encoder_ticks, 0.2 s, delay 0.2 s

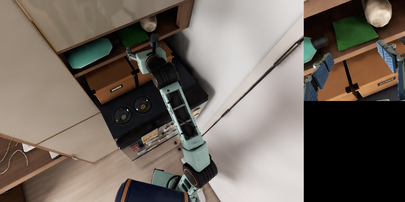R joints 19 9 67 55 -18 59 -172, 519 337 1633, 73 51 -46, 57 -82 0, 94. Torso joints 421. Camera 28 151 2189, 41 12 -90, 26 -97 -1
2260,2150,2810,2669,1843,2724,92,94,421

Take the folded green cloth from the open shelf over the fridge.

2110,2237,2761,2615,1709,2727,137,94,421
